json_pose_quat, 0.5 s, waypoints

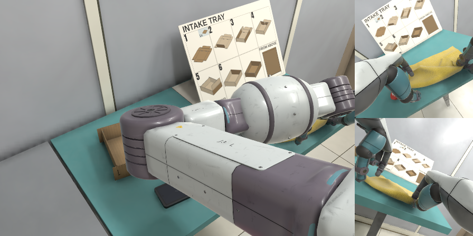R 449 -429 26, 54 3 -84, 83 -16 53, 0, tips 15 49 153, 26 63 155, 9 56 79. L 489 -266 40, -1 -9 -100, -99 14 0, 35, tips 21 -19 153, 21 -96 155, 9 -54 93. Base. Camera 164 459 710, 58 -50 -65, -66 -75 -1
{"right": {"position": [0.449, -0.429, 0.026], "rotation": [0.173, 0.727, 0.626, 0.225], "gripper": 0.000, "thumb": [0.015, 0.049, 0.153], "index": [0.026, 0.063, 0.155], "middle": [0.009, 0.056, 0.079]}, "left": {"position": [0.489, -0.266, 0.040], "rotation": [0.036, 0.655, -0.754, 0.030], "gripper": 0.035, "thumb": [0.021, -0.019, 0.153], "index": [0.021, -0.096, 0.155], "middle": [0.009, -0.054, 0.093]}, "base": [0.000, 0.000, 0.000]}

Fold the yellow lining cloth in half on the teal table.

{"right": {"position": [0.450, -0.429, 0.026], "rotation": [0.172, 0.727, 0.626, 0.224], "thumb": [0.022, 0.069, 0.147], "index": [0.028, 0.045, 0.148], "middle": [0.009, 0.056, 0.078]}, "left": {"position": [0.488, -0.264, 0.017], "rotation": [0.037, 0.654, -0.755, 0.031], "thumb": [0.021, -0.020, 0.153], "index": [0.021, -0.097, 0.155], "middle": [0.008, -0.054, 0.093]}}
